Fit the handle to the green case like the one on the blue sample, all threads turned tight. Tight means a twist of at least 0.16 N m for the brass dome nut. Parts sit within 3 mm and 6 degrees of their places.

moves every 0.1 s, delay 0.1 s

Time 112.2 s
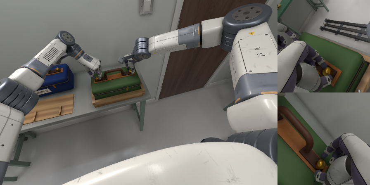C554 R487617382500600500443500582018t515524624i515570625m506543574r490540566l479539559e575538338 L440617367501600500403501523008t515469624i516438625m507455563r490458557l478459551e408567297

R501501500500508500500t500504501i500495500 L500500500500493500500t500494499i500505499
R500501499500516500500 L500500500500485500500t500501500i500499500m500500501r500501500e480502488
R499501499500529500500t500504500i500495500 L500500500500473500500t500502500i500497500m500500501r500501501
R499500500500540500500t500505500i500495500 L499500500500462500500t500504500i500495500
R499499500500546500500t500504499i500497499 L499501499500457500500t501505500i500494500m500500502r500500502l500501502
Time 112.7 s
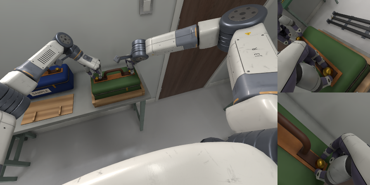C554 R487618382499600500472500596012t515528625i515566626m506543574r490540566l479539559e569539340 L440617367500600499400500493011t515472625i516436625m507455564r490459557l478458551e396570289

R499499500500547499500t501508498i501493498m500500499r500500498l500500499 L499500499501457500500i500496500m500499504r500502503l500502505
R500500500500548499500t501512497i501489497m500500497r500500497l500500497e457503504 L500500500501457500500m500502508r500501506l500501504
R500500500500547499500t502513497i502488497 L500500500501457499500t500501500m500502507r500500504
R500500500500546499500m500500497r500500497 L501500500500458499500r500500503l501502503
R500500500500545499500t502513496m500500497r500500497l501501498 L501500500500458499500m500500502r500500502l501502503e493501492
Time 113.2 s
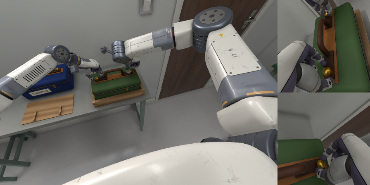C554 R487618382499600500554500584007t514531624i516562625m506543571r490540563l479539557e548542342 L440618367500600500434500425017t515476625i516431625m507457572r490460562l478460555e384569278

R500500500500545500500m500500497l501501498 L501500500500458500500m500500502r500500502l501501503
R500500500500546500500m500500497r500500497l501501498 L500500500500457500500i499500500r500500502
R500500500500546500500m500500497l500500498 L500500501500456500500r500500502
R500500500500545499500m500500497r500500497l500500498 L500500501500457500500l500499501
R500500500500536499500 L500499501500466500500
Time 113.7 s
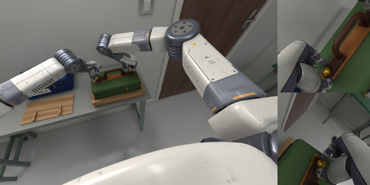C554 R487618382500600500599500516007t514531624i516563625m506543567r491540559l479540554e530550339 L440617367500600500505500400017t515476625i515431625m507457574r490460565l479461559e387572280

R500500500500524500500t502510497i500491497m500500498l500500498 L500499500500477500500t499494500i500504500
R500499500500506500500t501504499i500496499m500500501r500500501l500501500 L500500500500493501500i500505500
R500499500500489500500t500499500i500501500l500500501 L500501500500509501500t500494500i500505500
R500500500500472500500t500497500i501503500 L499501500499526500500t500495500i500505500
R500500500500460500500t499495500i501505500 L499500499499537500500t500497499i500502499
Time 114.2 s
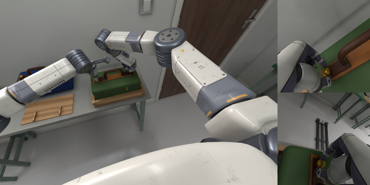C554 R487618382500600500600500500009t515530624i516564625m506543566r491540559l479541553e529551339 L440617367500600500521500402010t515471625i515435625m507457574r490460566l479461559e388573280

R500500500500455500500t500494500i500505500m500500502r500500502l500500502 L500499500500542500500t501493498i501506498m500499498r500499498l500500499
R501500500500454501500i499504500m500500506r500499503 L500500500500543499500t501489496i502511496m500500497r500500497l500500497
R501500500500453501500i499502500m500500506r499501504 L500499501500543499500i502512497m500500497l501500497
R501499500500454500500i499500500m500500505r499501504l500500502 L500499501501543499500t500489497i502512497m500500497r500500497
R500500500500454500500r500501504 L500499500501543499500m500500497r500500497l501499498
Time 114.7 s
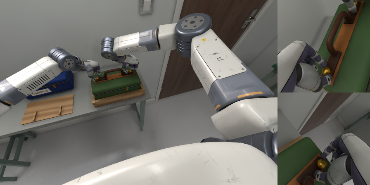C554 R487617382500600500567500574018t515524624i516570625m506543572r490540562l478540555e548542342 L440617367500600499448499415007t516469624i515437625m507457571r490460563l479461557e384571278

R500500500500454500500m500500502r500500502l500500502 L500499500500544500500m500500497l500500498
R501500500500454500500r500500502l500500502 L500499500500544500500m500500497r500500497l500500498
R501500500499454501500 L501499500501544500500m500500497l500500498
R500500500499454501500 L501499500501543500500e531490529
R500500501500455501500l500499501 L501499500500543500500m500500497r500499498l500499498
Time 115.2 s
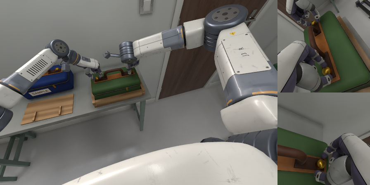C554 R487618382500600500488500599018t515524624i515570625m506543574r490540566l478540558e569539340 L440617367500600500403500477007t516468624i515437625m507456566r490460559l479460554e396571289

R501500501501464501500m500501500 L500499500500534500500
R501500501500475501500 L500499500500523500500
R500499501500487500500l501499501 L500499499500512501500m500499498r499499498l500499499
Re501495499
hold
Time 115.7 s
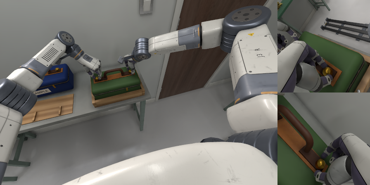C554 R487618382500600500443500582018t515524624i515570625m506544574r490540566l478539559e575538338 L440617367501600500402501522007t516469624i516438625m507456563r490459557l478459552e408567297

L500499500500500500500r500498499
hold
hold
R500500499500508500500t500504500i500495500 L500499500500493500500t500490497i501508497
R500500499500517500500 L500499500500485500500t500496499i500503499
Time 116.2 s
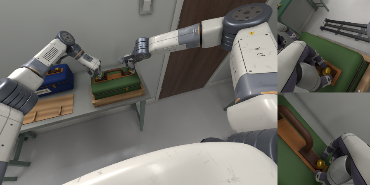C554 R487617382500600500444500583018t515524624i515569625m506544574r490540566l479539560e575538338 L440617367501600500402501521008t516469624i516438625m507455563r490457556l478458551e407567296

R499500499500530500500t500504500i500495500 L500500500500473501500t500501500i500499500r500501500
R499500500500540500500t500504500i500495500 L500500500500462501500t501503500i500497500
R499500500500546500500 L499500499501457500500t501505500i500495500e460506468
R500500500500547500500t500503500 L499500499501457499500t501506500i500494500m500501505r500502503l500501503
R500500499500547499500t500502500i500496499 L500500499500457499500t500504500m500501506r500502506
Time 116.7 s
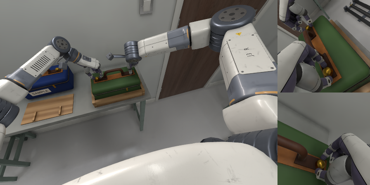C554 R487618382499600500505500600010t515529624i515563626m506544574r490540566l479539560e561540341 L440617367499600500407499463014t515473624i515434625m507455563r490458556l478458551e390571283

R500500499500547499500t501506498i501491497m500500498r500500498l500501498 L501501500500457499500i500498501m499500506r500500505l501502506
R500500500500546499500t502511497i502487496m500500497r500500497l501500497 L501501500500457500500m499500506r500500503l501501504
R500500499500545500500t502512497i502486496m500500497 L500500500500458500500i500501500m499500506r500500502l500500503
R499499499500546500500t502513497m500500497r500500497l501500497 L500499500500458500500m500501504r500500502l500500502
R499499499500546500500m500500497r500500497 L500499500500457500500t500499500m500500502r500500502
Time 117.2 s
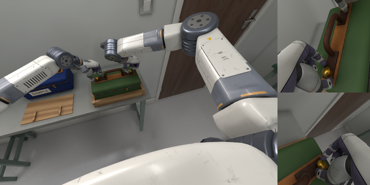C554 R488618382499600501578500562008t515530624i515562626m506544571r490540564l479539557e541546341 L440617367500600500460500408018t515476624i515430626m506457573r490459562l478460557e383569277

R499500500499546500500m500500497l500500498 L500500500501457500500m500500501r500500502
R499500500499545500500t501510497i502488496m500500497r500500497l500500498 L500500500501457500500r500500502l500500501e514503514
R499500499500536500500t502509498i502489497m500500497l500500498 L500500501500466500500r500500502
R500500499500524500500t501506498i501492497 L500500501500477500500t500495500i500504500
R500500500500506500500t500502499i500497499m500500501r500500501l501500500 L499500500500494500500
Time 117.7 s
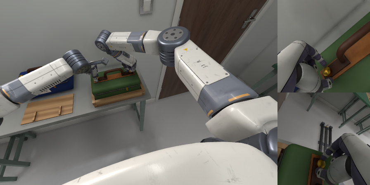C554 R487617382500600500600500492008t515530624i516562626m507544567r490540560l479539554e527553338 L440617367500600501527501404017t515475624i516431625m506457574r490459565l478460559e389571282

R499500500500489500500t500499500i500501500l500500501 L500500499499509500500t500495500i500504500l501501500
R499499500500472500500t500497500i500503500 L499500499499525501500t500495500i500504500
R500499500500460500500t500495500i500504500l500500501 L500500500500537500500t500501500i500504500
R501500501500455500500t500495500i500507499m500500502r500500502l500500502 L499500500500542500500t500496499i500504499e485493486
R500501500500454500500l500500503 L499500500500543500500t500492497i501508497m500500497r500500497l500499498
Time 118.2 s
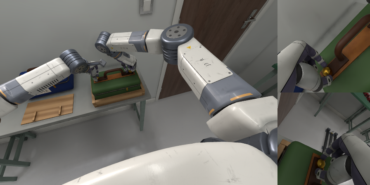C554 R487617382500600500595500531014t515526624i515566626m507544568r490540561l479539555e537547341 L440617367500600500492500400009t516471625i516436626m506457574r490459566l479461559e384569278

R500500500500454500500i500503500m500500502r500500502l500500503 L500499500500543499500t500488496i501511496l501500497
R501499500500455500500m500500502r500500502l500500503 L500499500500542499500m500500497
R501500500500455500500i500498500m500499504r500500502 L500499501501542499500i502512497m500500497r500500497l501500497
R501500500500454500500m500500502r500500502e537487499 L501499501501543500500m500500497
R500500500500454501500m500500502r500500502 L501499500500543500500m500500497r500500497l500500498
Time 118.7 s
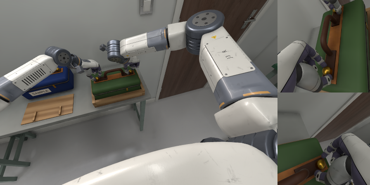C554 R487618382500600500539500592018t515524624i515570625m507543572r490540564l478539559e556540342 L440618367500600500425500434007t516468624i515437625m506457570r490460562l480461556e387570281

R500500500499455501500m500500502l501500501 L500499500500543500500t500489497m500500497r500500497l500500498
R501500500499454500500 L500499500500544500500
R501500500500455500500 L501499500500543500500m500500497r500499497l500499498
R501500501500463501500 L501499500500535500500
R501499501500474501500 L501499499500525500500
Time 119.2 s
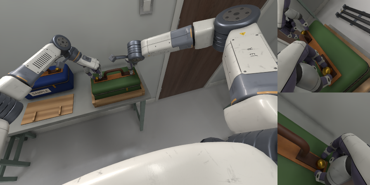C554 R487618382501600500459500591017t515524624i515569625m507543574r490540566l479539560e574539339 L440617367501600500400501505007t515469624i516437625m506457566r491459558l479460553e404568294

R500499501500486501500 L500499499500514500500t501488497i501510497m500499498r499499499l500499499
hold
hold
Lm500499499r500499499l500499499
Rt500503500i499497500 Lt501490497i501509497
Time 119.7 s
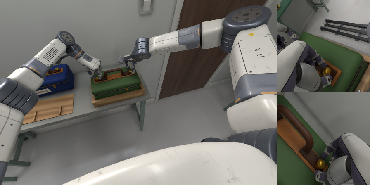C554 R487618382500600500443500582017t515524624i515569625m507543574r490540566l479539560e576539338 L440617367501600500403501522008t515469624i515438625m506455563r490458557l478459551e408567297

R500500500500506500500t500504500i499496500 L500500500500494501500t500496499i500504499
R500500500500514500500i500496500e492498502 L500500500500487501500t500501500i500499500m500501501r500501501l500501501e483502490
R499500499500527500500t500504500i500495500 L500500500500475500500t500503500i500497500
R499499499500539500500i501495500 L499500500500464500500t500504500i500495500
R499500499500545500500t500503500 L499500499501458500500i500495500e460506469
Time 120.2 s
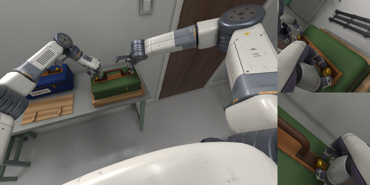C554 R487618382499600500477500597010t515529624i515564626m507543574r490540566l479539560e569539340 L440617367500600499401499488012t515472624i515435625m506456564r490459557l478459552e397569290

R500500500500546499500t501500500i500498500 L499500499501457500500t501503500i500497500m500500501r500500501
R500500500500547499500t501505499i501494498m500500499r500501499l500500499 L500501499501457499500t500502500i500498500m500501505r500500502l501501504
R500500500500547499500t501510497i501490496m500500497r500500497l500500497 L500500500500457499500m500500506r500501506l501501503
R500500499500546499500t502513497i502488496 L501500500500458499500m500500506
R500500499500545499500m500500497r500500497 L501499500500458499500m500500505r500500503l501502503e492503490
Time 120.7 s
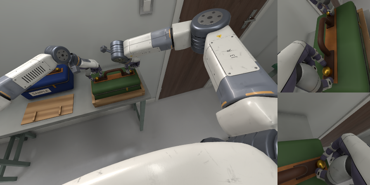C554 R487618382499600500558500582008t515530624i516562625m507544572r491540564l479539557e550543342 L440617367500600500438500422017t515475624i515431625m506456569r490460562l479460555e384568278

R500500499500545500500m500500497r500500497l501500497 L501500500500458500500r500500502
R500500500500546500500i501488497m500500497 L500500500500457500500r500500502
R500500500500547500500t501511497m500500497r500500497 L500499501501457500500m500500502r500500502l500500501
R500500500500546500500m500500497r499500497l500500498 L499500501500457500500r500500502l500499501
R500500500500538499500 L500500501500463500500
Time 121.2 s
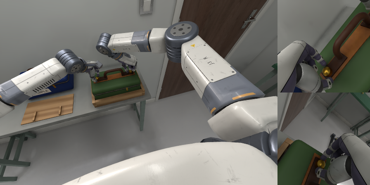C554 R487618382500600500599500511008t515530624i515562626m507544568r491540560l479539554e531551339 L440617367501600500510500400017t515475624i515431625m506457573r490460565l479462558e387571280

R500500500500527499500t501510497i502489496m500500498l500500498 L500500500500474501500t500498500i500501500l500499502
R500500499500509500500t501505499i501495499m500500499r500501500l501500500 L500500500500490501500t500495500i500504500
R500500499500492500500t500499500i500501500m500500501r501500501l501500501 L500500500500506500500
R500499500500475500500t500497500i500503500 L500500500499523500500t500496500i500504500e488495490
R500500501500462500500t499495500i499504500r500500501l500500501 L499500499500535500500t500499500i500504500
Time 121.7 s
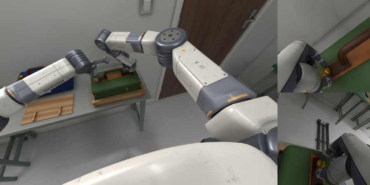C554 R487618382500600500600500504010t516529624i515564626m507544567r491540559l479539554e529551339 L440617367500600500517500401011t515471624i515434625m507457574r490460566l479461560e388572281

R500500501500455500500t499494500i499506500m500500502r500500502l500500502 L499500500500542500500t500501500i500504500
R500500500500454500500t500497500i500505500m499501503 L500500500500544500500t500497499
R501500500500455500500i500503500m499501504r500500502 L500499501500543499500t500492498i501507498m500500498r500500498l500500498
R501500500500455500500r499500502l500500502 L500500500500542499500t501487497i502511496m500500497r500500497l501500497
R500500500500455501500m500500502r499500502 L500499500500541499500i502512496m500500497
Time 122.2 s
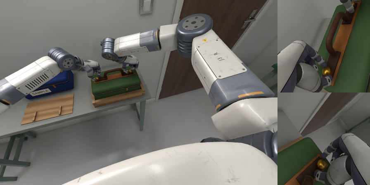C554 R487618382500600501564499577018t515524624i515570626m506544571r491540562l479539556e547543342 L440617367500600500444500417008t516469624i516437625m507457572r490460564l479461558e384570277

R500500500499455501500i500499500m500500502r499500502 L500499500500542500500t500488497m500500497r500500497l501499497
R501500500499454500500r500500502l500500502 L501500500501544500500i501512496m500500497r500500497
R501500500500454500500r500500502e538493496 L501500500501544500500m500500497l500500498
R500500500500454501500m500500501l500500502 L500499500500544500500m500500497r500500497l500500498
R500500500500453501500r500501501 L500499500500544500500
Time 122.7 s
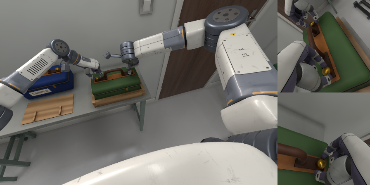C554 R487618382500600500485500599018t515524624i515570626m506544573r490539565l479539559e567539340 L440618367500600500402500481007t515468624i515437625m507457568r491460560l479460555e396571288

R501500501500461501500m500499501r500501501 L501499500500536500500t501489497m500500497r500499497l500499498
R501499501500472501500 L501499500500526500500
R500499501500484500500 L500499500500516500500
R500499500500494500500 Lt501488496i502511497m500499498r499499498l500499498
hold
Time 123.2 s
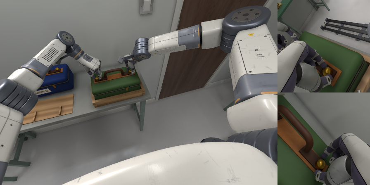C554 R487618382500600500443500582017t515524624i515569626m506543574r490540566l478539559e576539338 L440617367501600500403501522007t516469624i515437625m507456565r490459557l479459552e408567297

hold
R500500500500502500500t500501500i500498500 L500500500500499500500m500499499r500499500
R500500500500508500500t500504500i500494500 L500500500500493500500t500494499i500505499e489499493
R500500500500516500500 L500500499500485500500t500501500i500499500m500500501r500500501
R500500500500529500500t500504500i500494500e483499504 L500500500500473501500t500502500i500497500m500501501r500501500
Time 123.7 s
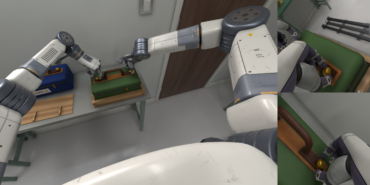C554 R487618382500600500453500588012t515527624i515565626m506543574r490540566l478539559e574539339 L440617367500600500401500512009t515470624i515437625m507455563r490458556l478458551e404568295

R500500500500540500500t500504500 L499500500500463500500t501504500i500495500
R499500499500546500500t500504500i500499499 L499500499501457500500
R499500499500547499500t500502500i501495499 L499500499501456500500i500498500
R500500500500547499500t500505498i501491497m500500498r500500498l501500498 L500500500500457500500t500502500i500499500m500501504r500501504l501502502
R500500500500547499500t501505498m500500497r500500497 L501500501500457499500i500499500m500500506l500502505e479492481
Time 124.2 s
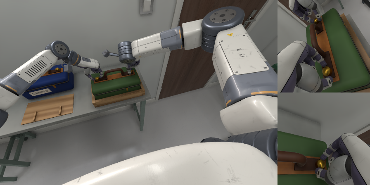C554 R487618382499600500531500595009t515529625i516563626m506543574r490540565l479539559e557541342 L440617367499600500419499442015t516474624i515432625m507456565r490459557l478459551e387570281

R500500499500546500500t502507498i501491498m500500497l501500497 L501500500501458499500t499502500m500500506r500501507l500501504e485494486
R500500499500546500500m500500497r500500497 L500499499501458499500i500499500m499500506l500501503e493504491
R499500499500545499500m500500497r500500497l500500498 L500500499500458499500m499500505r500500504l500500502
R499500499500546499500m500500497l500500498 L500500501500457500500m500500502
R499500499500547500500m500500497r500500497l500500498 L500500501500456500500m500500502r500500502l500500502
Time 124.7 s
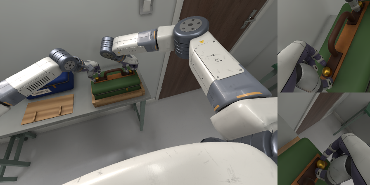C554 R488618382500600501592500540008t515530624i516562626m506544569r490540561l479539555e538548341 L440618367500600500482500402017t515476624i515431625m506457573r490460564l478461557e384571277

R499500500499545500500 L500500501500458500500
R499500500499536500500m500500497r500501498l500501498 L500499500500466500500l501500502
R499500499500524500500t501506499i501493498 L500500500500477501500t500496500i500503500l501500502
R499500499500506500500t500502499i500497499m500501500r500501500l501500500 L499501500499494501500i500504500
R499500500500489500500t500499500i500501500m500500502r500499501l500499501 L500501500499509500500t500496500
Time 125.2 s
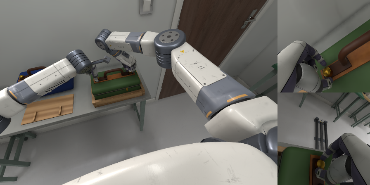C554 R487618382500600500599500488009t515530624i516562626m506544565r490541559l479540553e526553337 L440618367500600501530501405013t515473624i516433625m506457574r490460566l479461559e390574282

R500500500500472500500t500497500i500503500 L499500500500525500500t500496500i500504500
R500500500500460500500t500494500i500504500 L499500499500537500500t500496500i500504500
R500500500500455500500i500507499m500500502r500500502l500500502 L500500499500542500500t500496500i500504500e485491488
R500500500500453500500t500497500i500505499m500500502r500500502 L500499500500543500500t500498499i500502499
R501500501500453500500m500500502 L500499501500544500500t500495498i501507498m500500497r500499498l500500498
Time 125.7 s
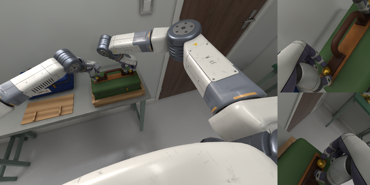C554 R487618382500600500584499555018t515524624i516570625m507544569r491540561l478539555e541546341 L440617367499600500469500405008t515469624i515435626m506457574r490460566l479461560e384570277

R501500501500454501500i499500500m500500505r500500502l500500502 L500499501500544499500r500500497
R501500500499454501500r500500502 L500499501500543499500t500494499m500500497l501500497
R501500499499453500500m500500502 L500499500500543499500m500500497r500500497
R500499500500453500500i500499500m500500502r500500502l501500502 L500499500500544500500m500500497r500500497l501500498
R500500500500454500500r500500502e539492495 L501500500501544500500m500500497r500500497l500500498
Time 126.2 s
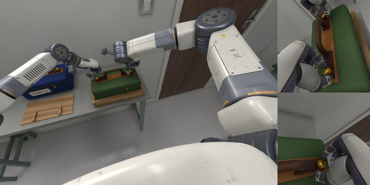C554 R487618382500600500513500599018t515524624i515570625m507543573r491540564l478539558e561540341 L440617367500600499411500455008t516469624i516436625m506457570r490460562l479461556e390571283

R500500500500454501500 L501500500501544500500
R501500500500455501500r500500502l500500501 L500499500500543500500m500500497r500499498l500500498
R501500501500464501500 L500499500500534500500
R501500502500476501500 L501499500500523500500
R500499501500487500500 L500499499500513500500m500499498r499499498l500499499
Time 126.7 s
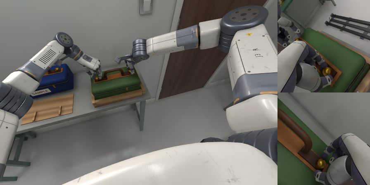C554 R487618382500600500446500584018t515524624i515570625m507543574r491540566l479539559e575539338 L440617367501600500402501518008t516470625i516437625m506457566r491460559l479461554e406568296

hold
hold
R500500500
R500500500500501501500t500504500i500496500 L500500500500499501500t500494498i500504499r500499499l500499499
R500500500500507500500 L500501500500493501500t500498500i500501500r500499500l500499500
